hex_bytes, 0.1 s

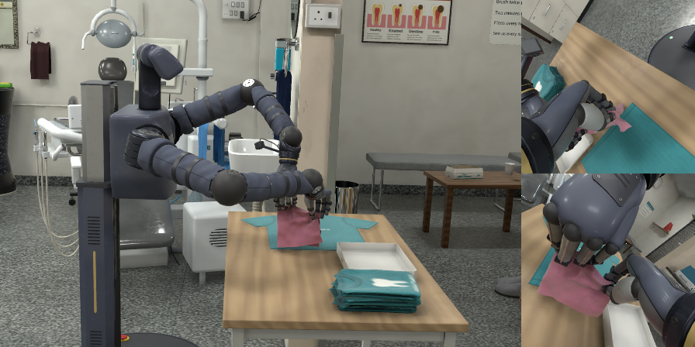R 187 574 2073, 9 94 33, 23 -34 91, 0, tips 15 43 122, 22 55 126, 5 53 125, -13 47 122, -27 49 110. L 85 554 2106, 9 94 33, 24 -34 91, 0, tips 15 -40 124, 22 -53 126, 3 -53 125, -12 -47 122, -28 -49 110. Base. Camera 705, 1 21 98, 100 -3 0

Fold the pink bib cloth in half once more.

7FC7F180C7AA7F283BFFF8008008008008008008008008008008008008008008007F97FB80E7A97EB84DFFF800800800800800800800800800800800800800800800800800800
